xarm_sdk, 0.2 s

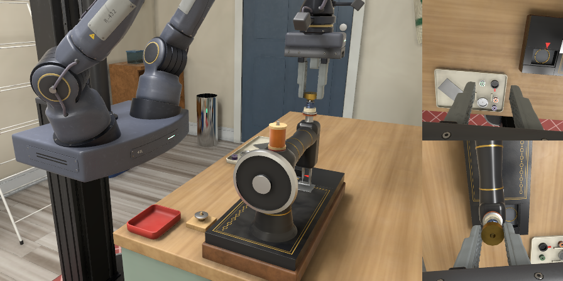R 612 -10 275, 0 0 -100, -100 -4 0, 27. L 563 217 307, 1 0 -100, 0 -100 0, 42. Base. Camera 814 -787 434, -47 82 -32, 87 49 -1
right.set_servo_cartesian([612.0, -9.7, 275.0, 179.8, -0.3, -87.8])
right.set_gripper_position(206)
left.set_servo_cartesian([562.8, 217.2, 307.5, -180.0, -0.3, -0.1])
left.set_gripper_position(328)
base.move(0.0, 0.0, 0.0)

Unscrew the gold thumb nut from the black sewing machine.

right.set_servo_cartesian([612.1, -9.4, 274.7, 179.7, -0.2, -58.3])
right.set_gripper_position(130)
left.set_servo_cartesian([563.1, 217.3, 307.3, -180.0, -0.3, -0.1])
base.move(0.1, 0.0, 0.0)
